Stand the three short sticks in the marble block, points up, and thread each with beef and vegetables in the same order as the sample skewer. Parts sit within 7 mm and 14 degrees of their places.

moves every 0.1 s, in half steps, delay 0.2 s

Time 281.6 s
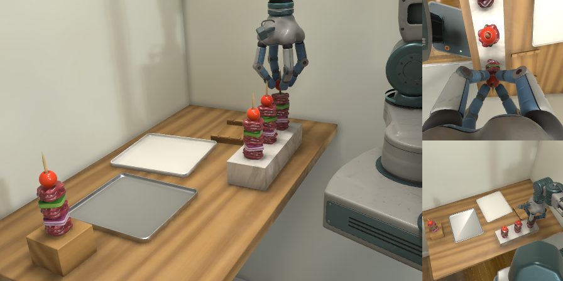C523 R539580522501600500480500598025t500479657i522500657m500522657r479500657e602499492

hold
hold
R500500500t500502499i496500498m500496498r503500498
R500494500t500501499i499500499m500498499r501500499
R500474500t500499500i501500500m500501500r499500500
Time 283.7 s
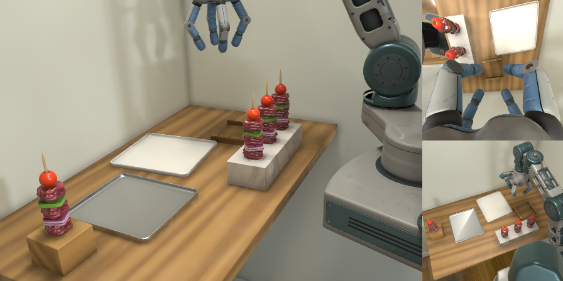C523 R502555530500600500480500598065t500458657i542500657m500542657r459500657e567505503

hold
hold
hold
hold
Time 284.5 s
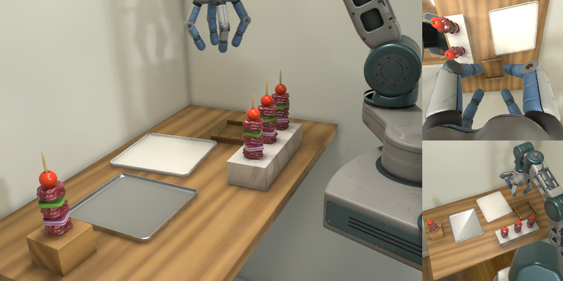C523 R502555530500600500480500598065t500458657i542500657m500542657r459500657e567505503

hold
hold
hold
hold
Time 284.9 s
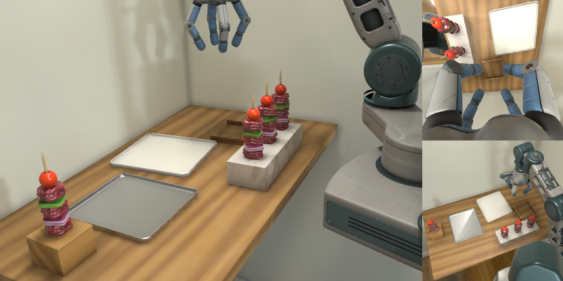C523 R502555530500600500480500598065t500458657i542500657m500542657r459500657e567505503

done
